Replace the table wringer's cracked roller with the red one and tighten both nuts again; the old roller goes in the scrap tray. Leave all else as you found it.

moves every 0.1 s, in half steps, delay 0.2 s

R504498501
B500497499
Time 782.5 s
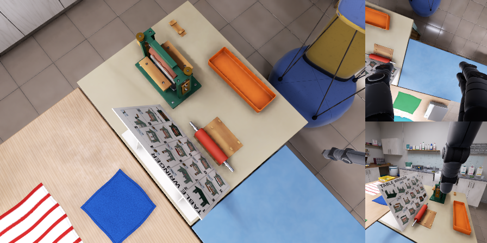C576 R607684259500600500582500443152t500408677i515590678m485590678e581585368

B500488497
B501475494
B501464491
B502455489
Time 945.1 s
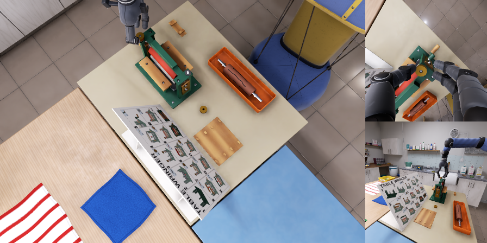C576 R455725385501600500520500598040t500465678i515528678m485527678e481624491

R542496463t500497501
R561496481m500491498e501496498
R559496490m500487497
R548496522t500498500i500492499m500491498
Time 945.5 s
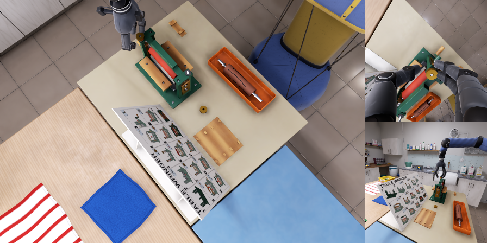C576 R454725378501600501521499598036t500475676i515528678m485538680e481623482

R526496557i500487498m500498500
R493498556m500501501
R466498526i500498500m500502501
R453498509i500501500
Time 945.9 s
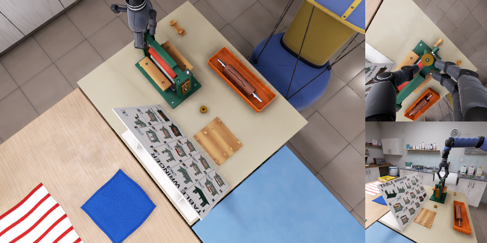C576 R463725382500600500521500598033t500471677i515528678m485525677e481623488

R448500515t500506499m500501500e498504499
R457500489t500509498e498498471
R475496449t500509498i500501500e499492436
R510496441t500502500e500492440
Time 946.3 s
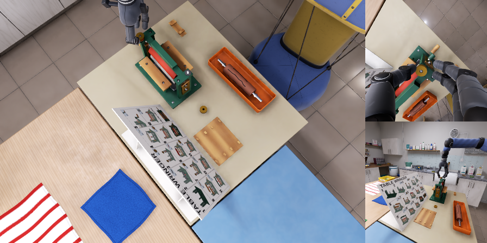C576 R454725386501600500520500598039t500465678i515527678m485527678e481625491

R542496463
R561496481499500502500t500498500m500490498
R561496489t500499500m500486497
R548496522t500499500i500492499m500491498
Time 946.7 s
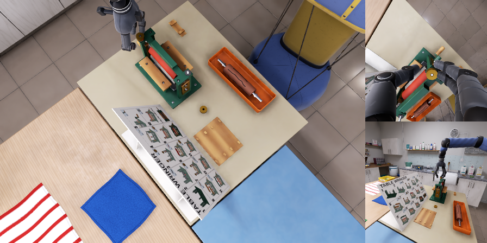C576 R452725379501600501521499598037t500473676i515527678m485538680e481623482

R526496557i500487498m500499500
R492496554e499514554
R466498526i500498500m500502501e500506515
R453498511i500501500
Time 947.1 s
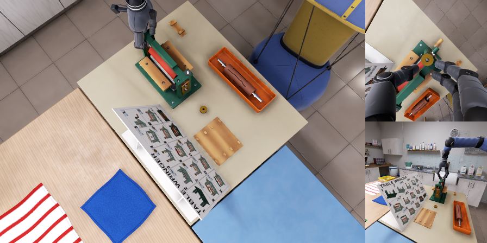C576 R463725382500600500520500598033t500471676i515528678m485525677e481624489

R448500515t500506499m500501500
R457500487t500508499
R475498449t500508498
R510496441t500502499
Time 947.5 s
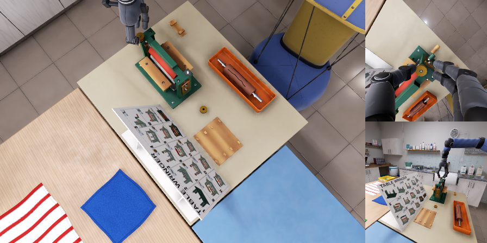C576 R454725386500600500520500598039t500466678i515527678m485527678e481625491

R544496463e501494473
R561496481t500498500m500490498e501496496
R557496490t500499501m500486498e501500502
R527500509m500489498e498508515
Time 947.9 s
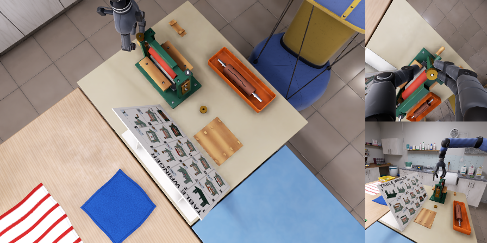C576 R454725378501600501520499598038t500472676i515527678m485539680e481623482

R488502530i500487498m500498500
R476502532i500487497m500502500
Ri500490498
Ri500499500
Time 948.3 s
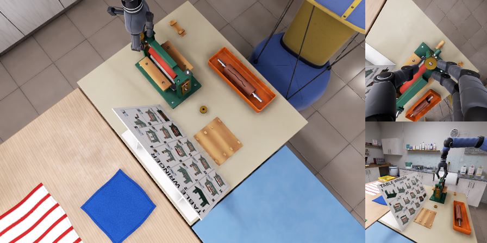C576 R459726380500600500521500598034t500471677i515532679m485524677e481623485

R504494501i500503501
hold
hold
R503498503
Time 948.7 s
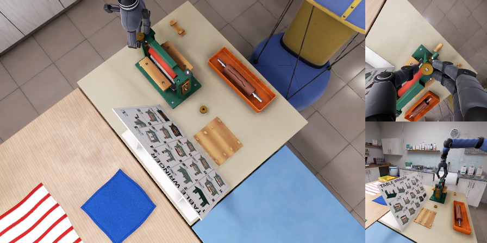C576 R457726382500600500521500598032t500471677i515525678m485527678e481624487

Ri500501500
hold
hold
Rt500506500i500495500m500496500
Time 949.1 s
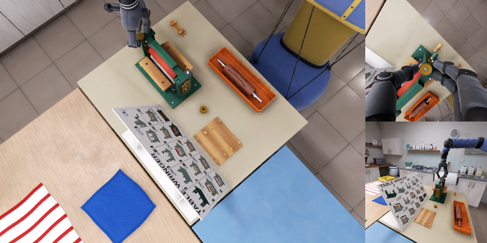C576 R457726382500600500521500598033t500471677i515527678m485527678e481624487

hold
Rt500506500i500495500m500496500
Rt500500499i500495500m500496500
Ri500495500m500496500
Ri500495500m500496500
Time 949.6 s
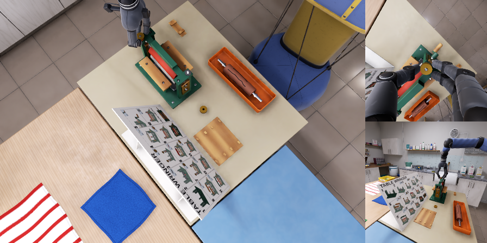C576 R457726382500600500521500598026t500475677i515523678m485524678e481624487

Ri500499500m500496500
Ri500501500m500496500
Rm500496500
Rm500496500
Rt500504499i500496499m500498499
Rt500513496i500489497m500492497
Rt500516495i500487496m500490496
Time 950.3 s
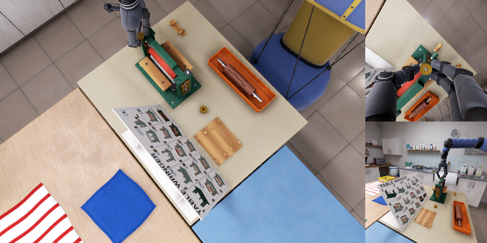C576 R457726382500600500521500598023t500473677i515520678m485517678e481624487

Rt500517493i500487495m500488495
R502496501500512500500t500518493i500487495m500487495
R502496501500538500500t500518493i500485495m500486495
R504496501500558500500t500518493e501496496
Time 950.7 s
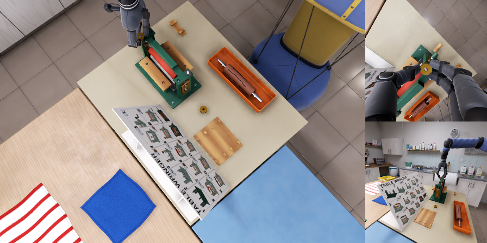C576 R457726382500600500521500598018t500476676i515518678m485516677e481624487

R504494501501566502500t500520492i500485494m500485494e507482496
R504494501501568502500t500522491i500483493m500483493
R504496501500568500500t500525489i500481492m500481492e496508499
R502496501500566500500t500526489m500480492
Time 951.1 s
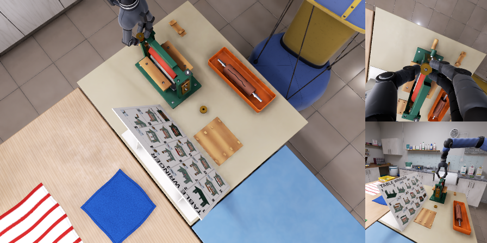C576 R457726382500600500559500581018t500476676i515517678m485516678e481623487

R504494501500566500500i500481492
R504494501500568500500e494514502
R504496501501568502500e502498499
R504494501501566502500e507484496
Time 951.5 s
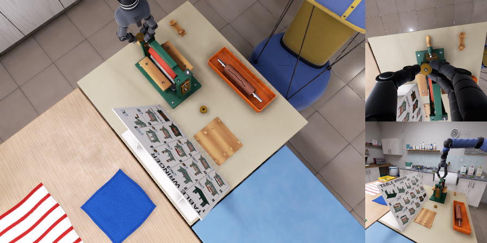C576 R457726382500600500590500543017t500476676i515516678m485515678e481624487

R504494501500566500500
R504496501500566500500e498506499
R502496501500568500500
R504494501501568502500
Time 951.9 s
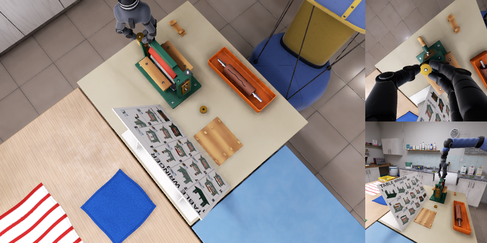C576 R457726382500600500600500501017t500476676i515516678m485515678e481623487

R504494501501566502500e494512500
R504494501500566500500e501496498
R505494503500568500500e507484494
R505494503501568502500
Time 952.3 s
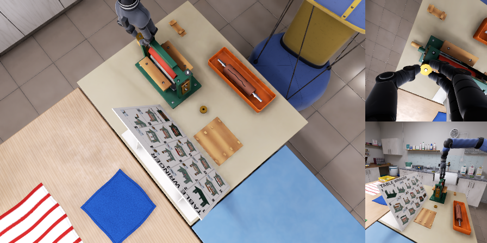C576 R457726382500600500586500449017t500476676i515516678m485516678e481625487

R504496501500568500500e497506497
R502496501500558500500m500479490
R502494501500542500500
R504496501500494500500
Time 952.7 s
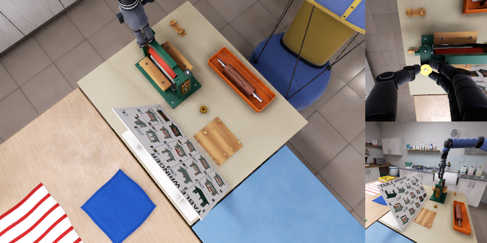C576 R457726382500600500556500417017t500476676i515516678m485516678e481623487

hold
hold
R502496499
hold
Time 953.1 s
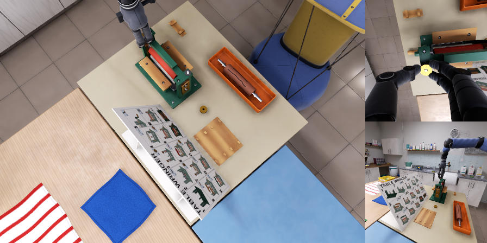C576 R457726382500600500551500414017t500477676i515516678m485517678e481624487

Rt500520491i500486494m500482492
Rt500508497i500494498m500493497
Rt500499500i500501500m500501500
Rt500498500i500502500m500502500
Rt500497500i500503500m500503500
Rt500497500i500503500m500503500
Rt500494500i500510500m500510500
Rt500496500m500508500
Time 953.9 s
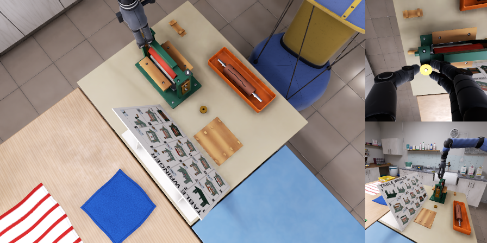C576 R456726382500600500550500414024t500473676i515519678m485520678e481624487

Rt500499500i500506500
Ri500505500
hold
R504488501i500505501
R504476501
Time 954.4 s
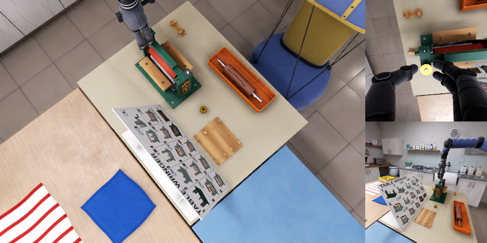C576 R456726382500600500550500414034t500470676i515525677m485528678e481624487

R504458499e509480495
R507444496501498502500i500499500e518460491
R525446478501484502500e526444476
R549462459500462500500e524452458
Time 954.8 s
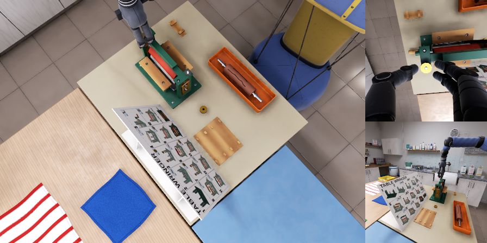C576 R457722382500600500550500414036t500470676i515530678m485528678e482622487

R563480443500432500500e516466448
R568492437500408500500e513474444
R568498437500398500500e515474442
R568498439500396500500e511484445
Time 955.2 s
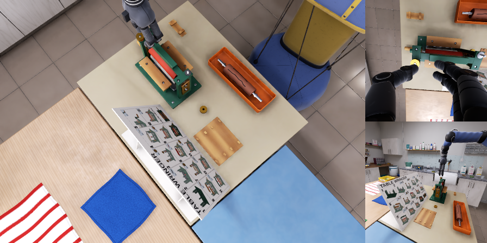C576 R465714375500600500572500431036t500470676i515529678m485528678e487611480

R570498439499394498500
R570498439499392498500
R571498434498392499500
R571498436498392499500e526476437
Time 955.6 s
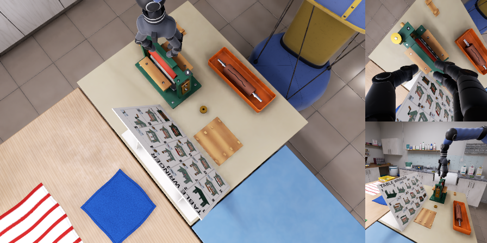C576 R479714361500600500600500500036t500470676i515529678m485528678e491606468

R571498436499392498500e534470434
R571498436500392500500
R571500436498394501500e507510438
R569502437498400499500e500522440
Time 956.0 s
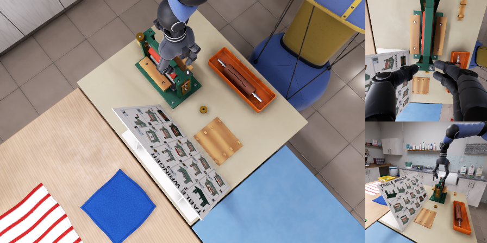C576 R493714348500600500570500571036t500470676i515529678m485528678e497599454

R563518443499426498500e505520438
R560536446499454498500e509518435
R545572460498480499500e493538446
R528608480498494501500
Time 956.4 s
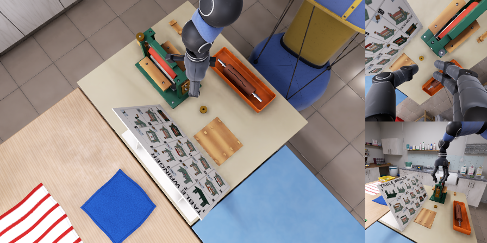C576 R507716334500600501508499600036t500470676i515529678m485528678e501600440

R511632495
R502636501
R501626504e452600478
R503608503e456596485
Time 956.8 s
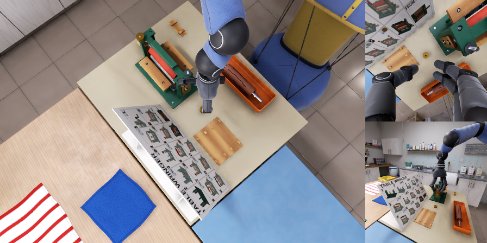C576 R513737328500600501498499600036t500470676i515529678m485528678e498610429

R503578503
R504548501
R504520501
R502506501
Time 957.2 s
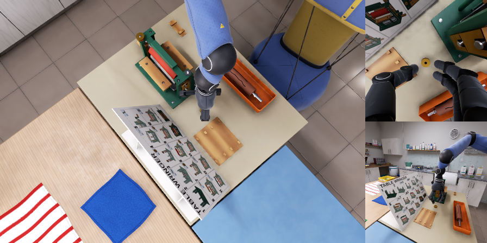C576 R513761329500600501499499600036t500470676i515529678m485528678e491627424

hold
hold
hold
hold
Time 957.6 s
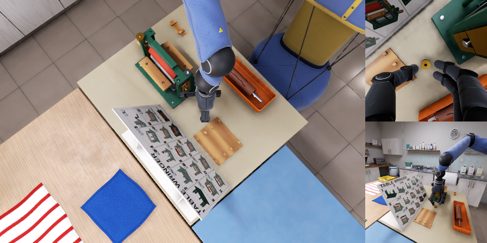C576 R513764329500600500499500600036t500470676i515529678m485528678e490629424

hold
R504496499
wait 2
R502498499
hold
R504502499
R504516499e485538498
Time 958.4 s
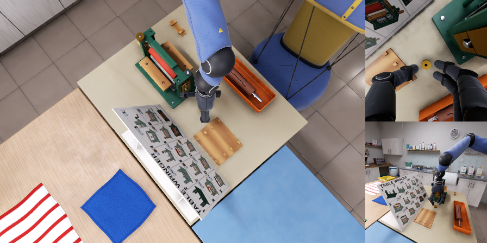C576 R513764328500600500499500600036t500470676i515529678m485528678e490629424

R504528501e477556500
R501536502
R502528499
R504514501
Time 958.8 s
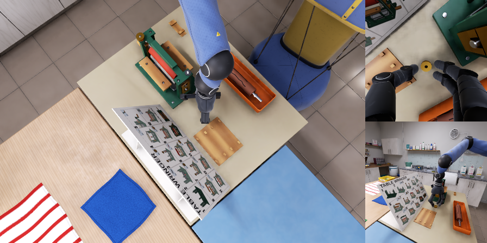C576 R513767328500600500499500600036t500470676i515529678m485528678e488635424

hold
hold
hold
Rt500504500i500495500m500495500
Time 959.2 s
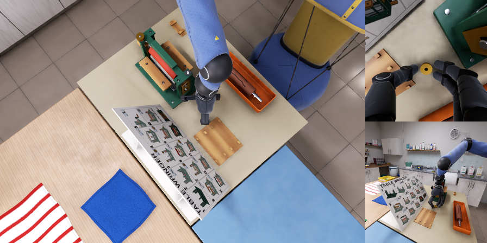C576 R513771328500600500499500600035t500470676i515528678m485528678e487638423

hold
Rt500504500i500495500m500495500
Rt500504500i500495500m500495500
Rt500504500i500495500m500495500
Rt500504500i500495500m500495500
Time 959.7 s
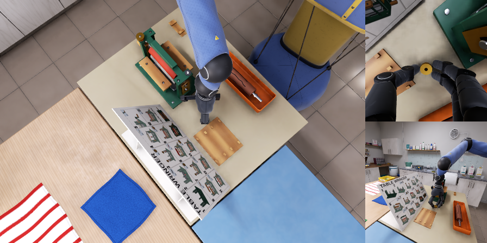C576 R513771328500600500499500600029t500473676i515524678m485524678e487638423

Rt500499500i500495500m500495500
Rt500501500i500499500m500499500
R502500499t500507498i500496498m500496498
Rt500513496i500493497m500493497
Rt500514495i500490497m500491497
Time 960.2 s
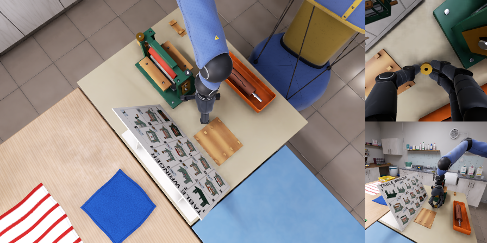C576 R513771328500600500499500600022t500475677i515520678m485519678e487638423

Ri500491497m500491497
Ri500490497m500490497
hold
hold
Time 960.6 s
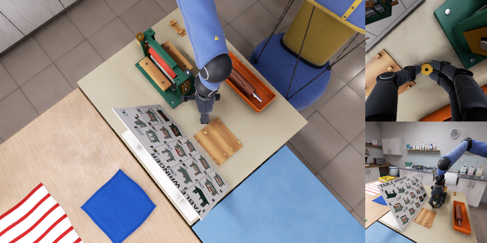C576 R513771328500600500499500600018t500477676i515519678m485518678e487638423

R502486501
R502470501
R502446499500496500500
R504424499500492500500
R504398499500488500500e514444521
R504380499500486500500e521432521
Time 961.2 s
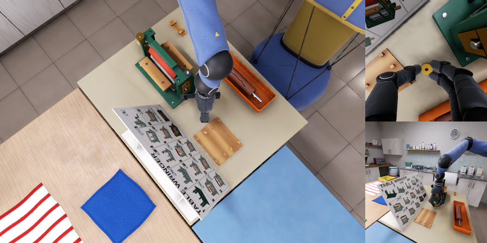C576 R513766328500600500498500600019t500477676i515519678m485518678e488635425

R502370499502484499500e523430523
R501370502502484499500e525432524
R490374515502484499500e522436535
R478382533502484499500e515442552
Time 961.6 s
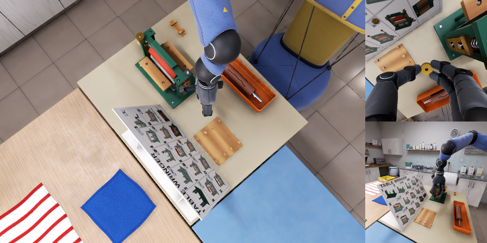C576 R513742328500600499488501599018t500477676i515519678m485518678e491621430

R459408559500484500500e500458573
R446440580500486500500e488476584
R446478580502486499500
R457504562502488501500
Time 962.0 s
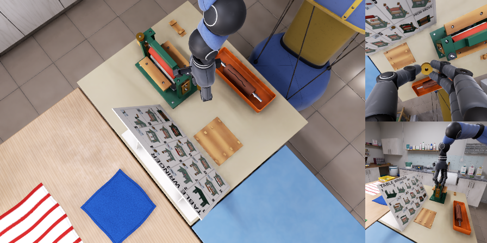C576 R508719335500600499476501597018t500477676i515519678m485518678e494608442

R478520533502492501500
R496522509
R504512499
R504502501
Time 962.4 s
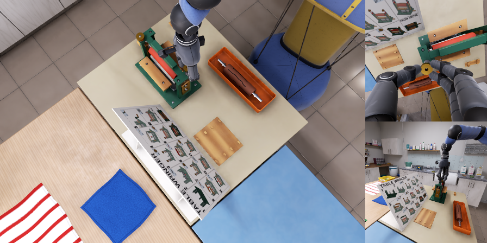C576 R499718348500600499469501595018t500477676i515519678m485518678e491609455

hold
hold
R502498499
R502500499
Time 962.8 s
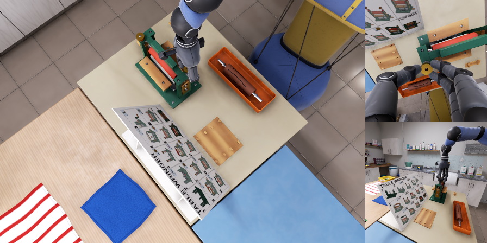C576 R499720348500600500468500595018t500477676i515519678m485518678e490609455

R502504501
R502506501
R504506501
R504506501
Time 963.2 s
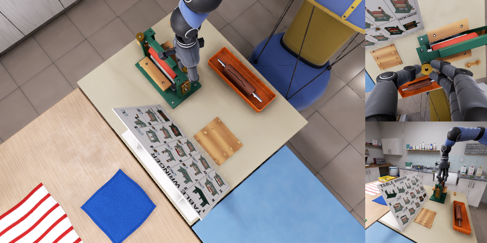C576 R498721348500600500468500595018t500477676i515519678m485518678e490610455

R504508499
R502508499
R502508499
hold
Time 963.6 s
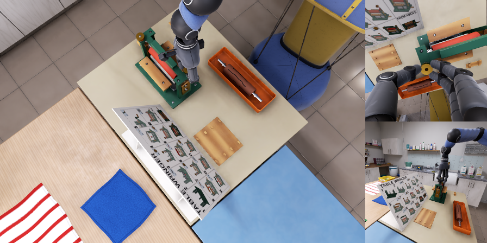C576 R499723349500600500468500595018t500477676i515519678m485518678e489611454

hold
R502498499
hold
hold
hold
